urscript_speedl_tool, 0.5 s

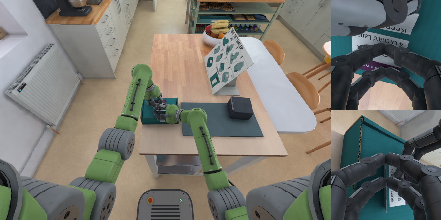R -41 624 428, -69 53 50, -3 -71 70, 0, tips 18 -7 146, 18 6 146, -18 6 147, -18 -7 147. L -50 643 501, 21 97 11, -96 23 -14, 0, tips 18 4 145, 18 -7 147, -18 -5 146, -18 6 146. Base. Head 0 55. Camera 733, 0 82 57, 100 0 0

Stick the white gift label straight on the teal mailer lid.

speedl(in_tool([0.001, 0.008, 0.001, 0.00, 0.00, 0.00]), a=5) # right
rq_move(239) # right
set_thumb([0.000, -0.019, 0.004]) # right
set_index([0.000, 0.023, 0.005]) # right
set_middle([0.000, 0.022, 0.004]) # right
set_ring([0.000, -0.021, 0.004]) # right
speedl(in_tool([0.000, 0.000, 0.000, 0.00, 0.00, 0.00]), a=5) # left
rq_move(255) # left
set_thumb([0.001, -0.047, -0.031]) # left
set_index([0.000, 0.065, -0.052]) # left
set_middle([0.000, 0.066, -0.050]) # left
set_ring([0.000, -0.067, -0.050]) # left
set_base([0.000, 0.000, 0.000])
set_head([0.00, 0.00])
